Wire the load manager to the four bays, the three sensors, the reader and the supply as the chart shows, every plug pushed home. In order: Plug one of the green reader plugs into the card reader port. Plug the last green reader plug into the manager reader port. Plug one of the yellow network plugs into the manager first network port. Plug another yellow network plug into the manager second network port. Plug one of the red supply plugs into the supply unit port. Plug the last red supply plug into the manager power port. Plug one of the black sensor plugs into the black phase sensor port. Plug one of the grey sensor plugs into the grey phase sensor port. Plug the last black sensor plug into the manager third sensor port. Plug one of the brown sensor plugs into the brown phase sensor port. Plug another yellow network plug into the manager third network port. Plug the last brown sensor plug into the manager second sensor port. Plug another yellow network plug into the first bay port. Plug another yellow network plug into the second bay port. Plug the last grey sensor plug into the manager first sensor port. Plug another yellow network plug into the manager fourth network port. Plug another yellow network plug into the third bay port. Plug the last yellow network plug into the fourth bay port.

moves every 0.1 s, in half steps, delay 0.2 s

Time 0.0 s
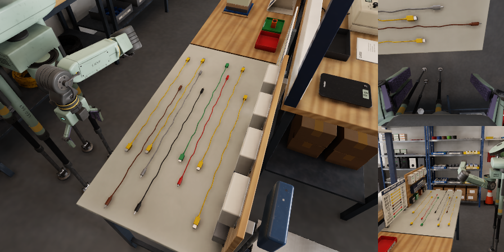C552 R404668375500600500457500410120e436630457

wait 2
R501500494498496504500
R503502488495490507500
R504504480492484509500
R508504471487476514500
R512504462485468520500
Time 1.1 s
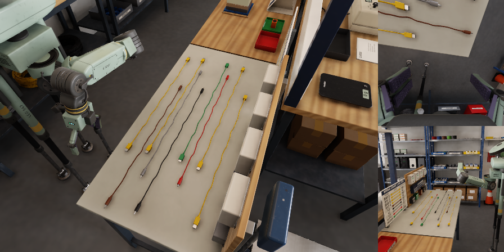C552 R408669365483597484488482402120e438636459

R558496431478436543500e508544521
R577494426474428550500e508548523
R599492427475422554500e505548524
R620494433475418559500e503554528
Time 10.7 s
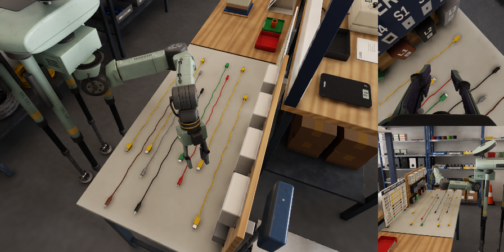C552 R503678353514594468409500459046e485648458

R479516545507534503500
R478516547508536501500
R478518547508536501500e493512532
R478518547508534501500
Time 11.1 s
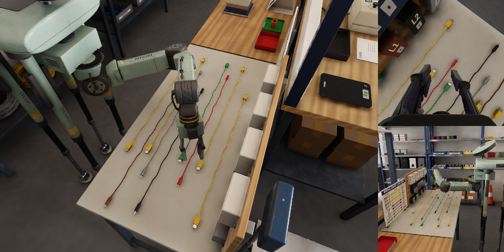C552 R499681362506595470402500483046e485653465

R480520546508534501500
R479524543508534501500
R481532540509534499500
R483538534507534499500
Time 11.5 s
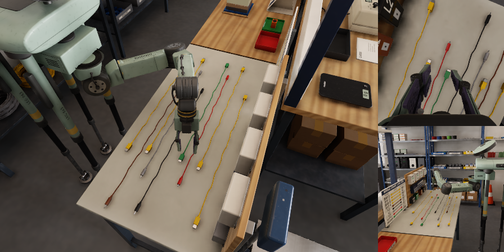C552 R494686372498597475400500508046e483657471

R488542528504530500500
R492542518504526500500e496522514
R495536511503518499500e497514507
R498528506502512501500
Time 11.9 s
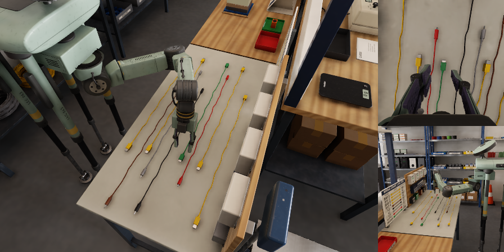C552 R491694378494598479405500531046e482663475

R499520502502508501500
R500514500500506500500
R500510500
hold
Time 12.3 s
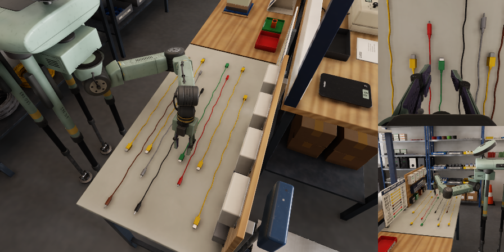C552 R491699379492598481407500538046e482666476

R500502500
hold
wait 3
R500520500500502500480
R498542499
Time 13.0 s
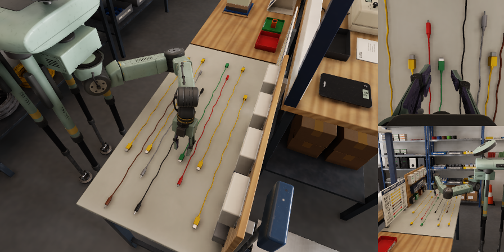C552 R491700379492598481407500538046e481666476

R498546499
R500536500
R500524500e498504506
R500516500e498500504
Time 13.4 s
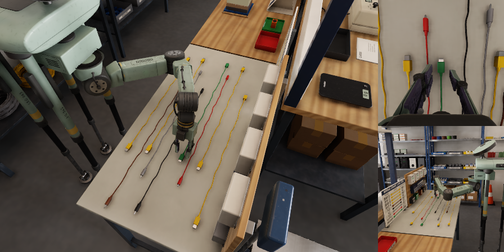C552 R491708379492598481408500539031e481671477

R499510502
R499508502
hold
hold
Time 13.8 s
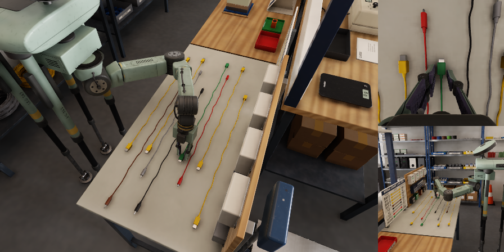C552 R491710379492598480408501539026e481672477

R500508500502500501474
hold
hold
hold
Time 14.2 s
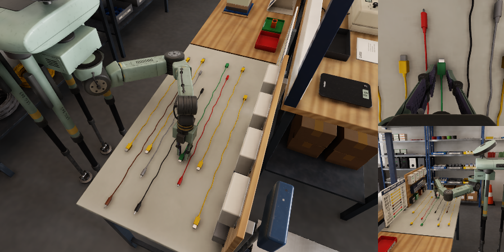C552 R491710378493598481408501539020e481671477

hold
hold
hold
hold
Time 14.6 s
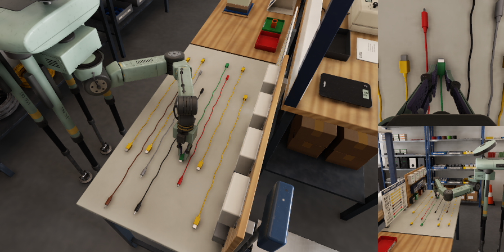C552 R491710378493598481408501539017e481671477

R497486503501494503500
R497466503501484503500
R506448502499474502500
R513444505499468502500
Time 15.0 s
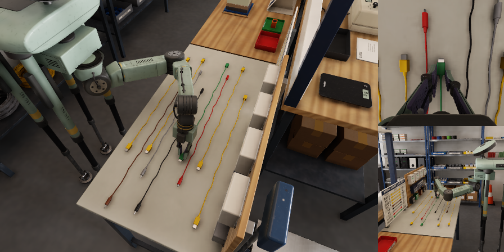C552 R491707379494598481406500533017e481670477

R522452509500466500500
R529464513500464500500
R535476515500464500500
R538484518500464500500e493478517
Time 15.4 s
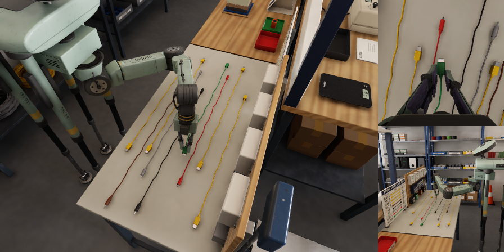C552 R495697380498598479400500509017e481664478

R540492519500464500500e492478514
R543494521501464498500
R545498521500464500500
R545494521500464500500
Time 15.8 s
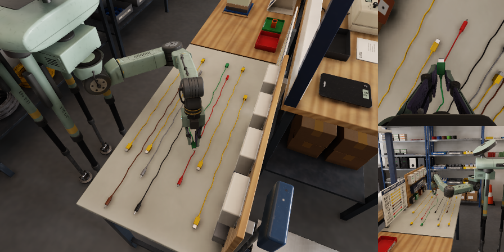C552 R504695385504598480402500482017e479661481

R543500521500464500500
R544500519501464498500
R545498521501464498500
R545498521500464500500e496484505
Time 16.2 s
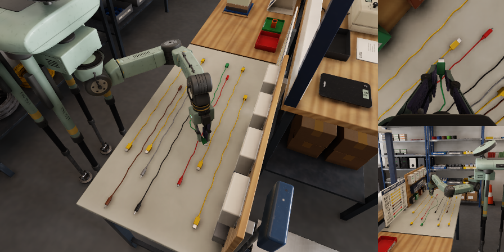C552 R513694389509598481410500456017e479659482

R544498519500464500500e500488500
R545500517501464498500e502490496
R547502513501464498500e503490493
R550506510501464498500e505494487
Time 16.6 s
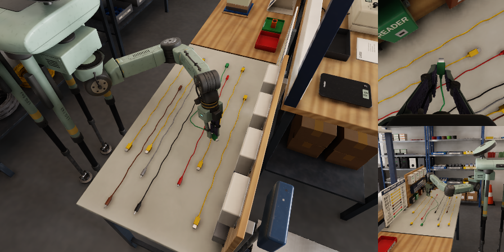C552 R523694393513598485425500434017e478657482

R552504505500464500500e509492480
R553508499500464500500e511494474
R548510494501470498500
R541510489501476498500
